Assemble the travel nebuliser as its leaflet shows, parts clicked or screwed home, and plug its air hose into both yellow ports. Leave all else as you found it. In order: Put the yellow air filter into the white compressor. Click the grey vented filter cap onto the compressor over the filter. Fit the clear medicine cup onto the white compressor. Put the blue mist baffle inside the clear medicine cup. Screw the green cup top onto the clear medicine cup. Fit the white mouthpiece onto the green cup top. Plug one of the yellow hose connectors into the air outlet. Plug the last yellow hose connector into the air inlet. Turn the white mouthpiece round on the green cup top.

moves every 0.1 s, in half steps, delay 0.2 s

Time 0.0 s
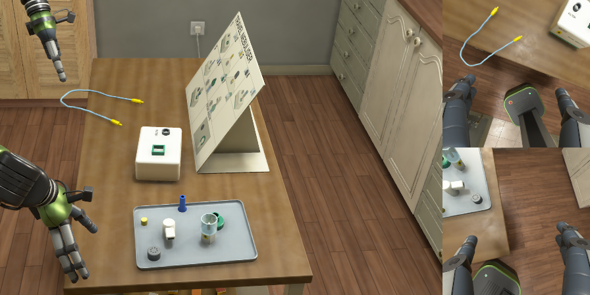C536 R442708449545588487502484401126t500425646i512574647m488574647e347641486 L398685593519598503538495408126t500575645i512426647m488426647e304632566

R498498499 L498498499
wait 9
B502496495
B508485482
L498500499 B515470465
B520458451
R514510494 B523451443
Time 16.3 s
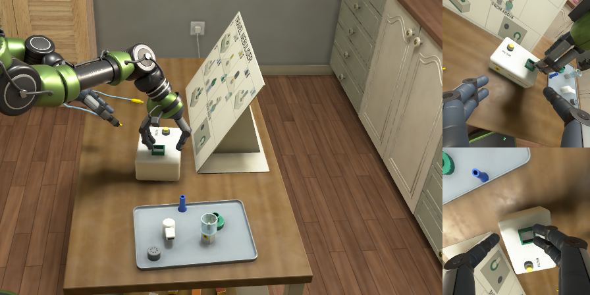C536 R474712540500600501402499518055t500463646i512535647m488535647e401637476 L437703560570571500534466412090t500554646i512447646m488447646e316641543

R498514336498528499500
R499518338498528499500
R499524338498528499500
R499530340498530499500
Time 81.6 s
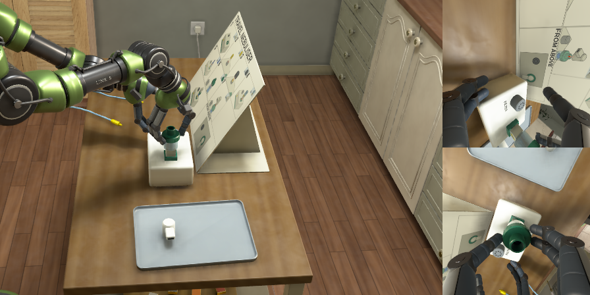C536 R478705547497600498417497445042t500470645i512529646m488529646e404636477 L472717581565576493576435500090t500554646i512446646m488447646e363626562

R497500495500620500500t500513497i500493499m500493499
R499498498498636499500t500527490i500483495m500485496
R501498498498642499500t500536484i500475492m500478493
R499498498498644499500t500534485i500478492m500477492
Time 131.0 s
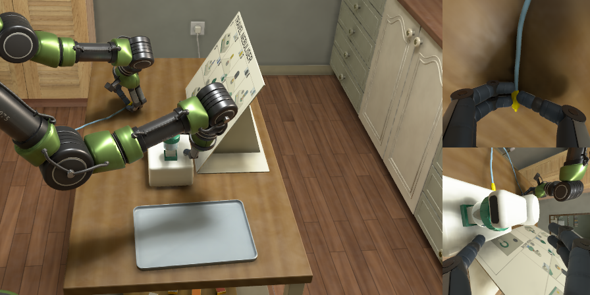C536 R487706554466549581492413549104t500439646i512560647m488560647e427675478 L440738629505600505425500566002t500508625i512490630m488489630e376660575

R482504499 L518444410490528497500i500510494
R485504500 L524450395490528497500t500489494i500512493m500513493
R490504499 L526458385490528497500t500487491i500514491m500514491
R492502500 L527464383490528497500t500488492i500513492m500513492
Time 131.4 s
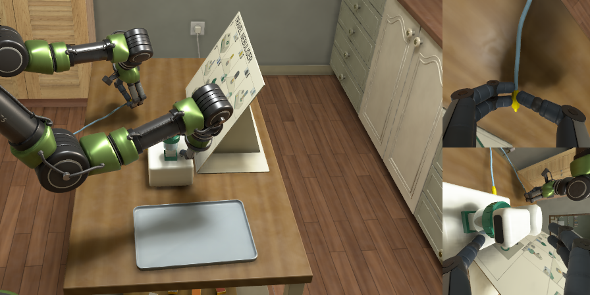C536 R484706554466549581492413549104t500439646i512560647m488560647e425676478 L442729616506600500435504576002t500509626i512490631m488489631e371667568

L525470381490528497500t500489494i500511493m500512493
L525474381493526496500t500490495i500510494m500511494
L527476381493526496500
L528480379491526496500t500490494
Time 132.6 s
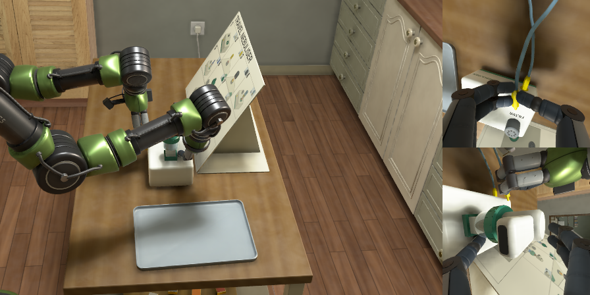C536 R483707554466549581492413549104t500439645i512560647m488560647e425676478 L458720555511598482478520596002t500508626i512490631m488489631e370671546

L524502442494520492500
L520504464
L512504485
Rt500496499
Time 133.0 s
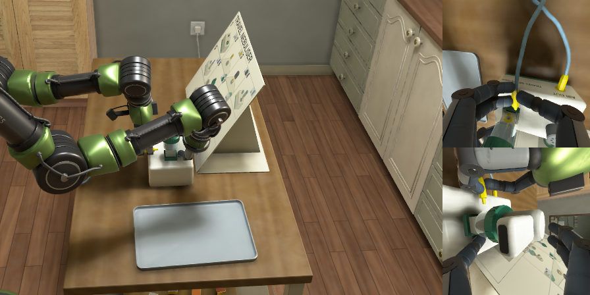C536 R483707554466549581492413549104t500439646i512560647m488560647e425676478 L462720545512597478489523597002t500508626i512490631m488489631e371671542

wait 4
Rt500496499
hold
L498500501
hold
hold
Rt500495499 L505492503500510500500
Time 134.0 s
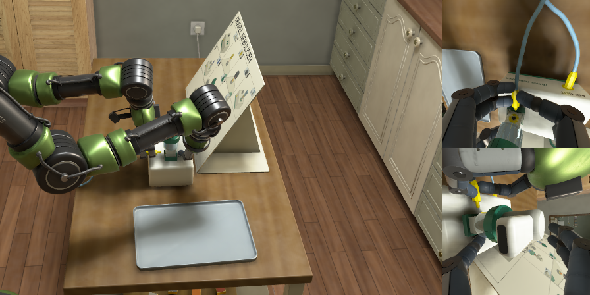C536 R483707554466549581492413549104t500439646i512560647m488560647e425676478 L463721545512597478490523597002t500508626i512490631m488489631e372670542

L511486505500516500500
L511486505500516500500
hold
hold
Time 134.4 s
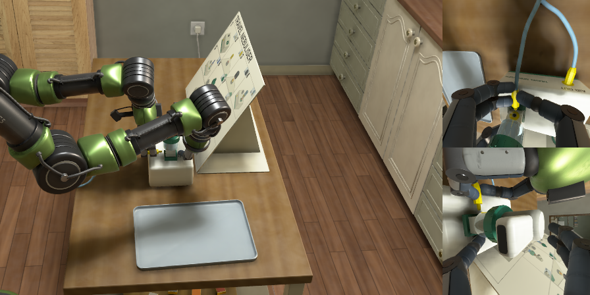C536 R483707554466549581492413549104t500439646i512560647m488560647e425676478 L465719545511597477496523597002t500508626i512490631m488489631e373669542

L498498501
hold
hold
L502498501
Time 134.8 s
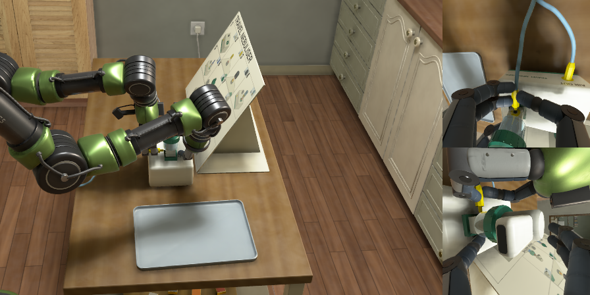C536 R483707554466549581492413549104t500439646i512560647m488560647e425676478 L465719545510597477498523597002t500508626i512490631m488489631e374669542

L506496500500498500500
R494500498 L510496501
R492502498 L512496501
Rt500495498
R492502500
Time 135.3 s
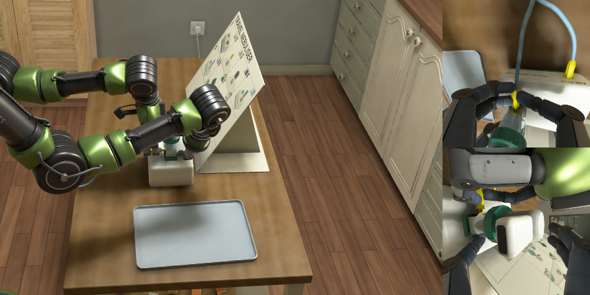C536 R483707554466549581491413549104t500439646i512560647m488560647e425676478 L467719545510597477497523597002t500508626i512490631m488489631e375668542

Lt500488492i500513492m500513492
Lt500487491i500514491m500515491
Rt500495499 Lt500485489i500515490m500516490
L502496501500500500500
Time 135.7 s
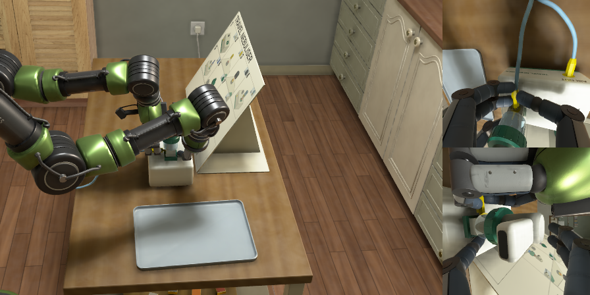C536 R483707554467549581491413549105t500438645i512560647m488560647e424677477 L467719545510597477497523597002t500508626i512490631m488489631e376667542

Li500515490
Rt500495500
hold
R494502500 L502496501
R490502499 L506496502
R488504499 L510496503
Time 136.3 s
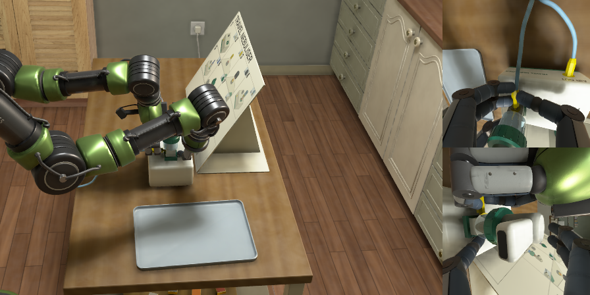C536 R483707554467549581491413549105t500438646i512560647m488560647e424677478 L467719545510597477497523597001t500508626i512490631m488489631e376667542

R486504498t500496499 L514494504
R484504498 L516494502
R482504499 L518494503
hold
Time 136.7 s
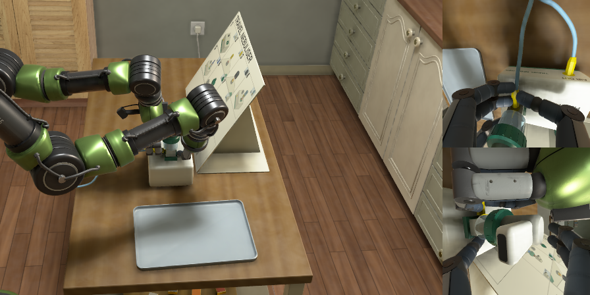C536 R482706554467549581490413549105t500438646i512560647m488560647e423677477 L468719546509597477497523597001t500508626i512490631m488489631e377666542

hold
L509492504
Rt500497499
hold
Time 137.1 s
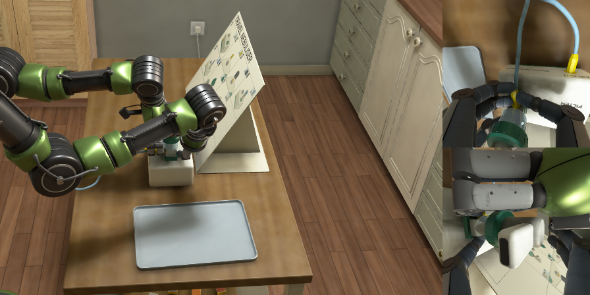C536 R482706554468549581489413548105t500438646i512560647m488560647e423678477 L469719545509597477497523597002t500508626i512490631m488489631e378665542

hold
R492504500 L505494503
R498504501t500498499 L501494502
R504502501 L497496503
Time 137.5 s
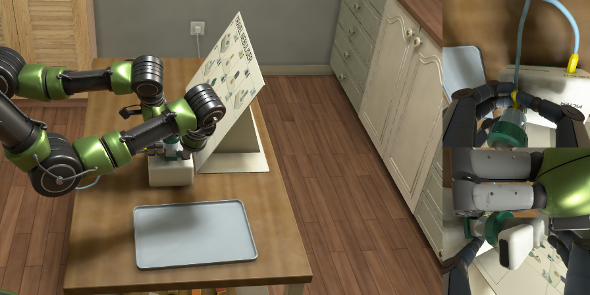C536 R482706554468549581488413548106t500437645i512560647m488560647e423678477 L469719545509597477496523597002t500508626i512490631m488489631e378665542

R508500502 L495498503
R506500502 L495498503
hold
Rt500497500
